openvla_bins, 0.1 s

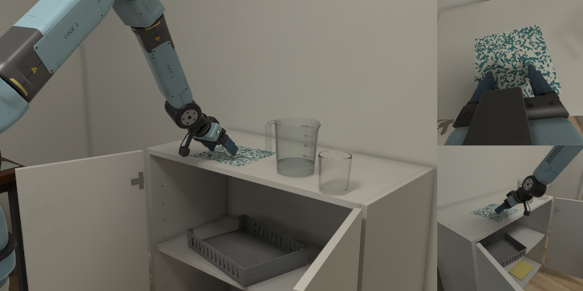R 13 7 1522, 50 47 73, 77 15 -62, 75. Camera 1205, -1 -97 -24

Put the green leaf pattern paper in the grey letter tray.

128 130 129 128 128 128 254
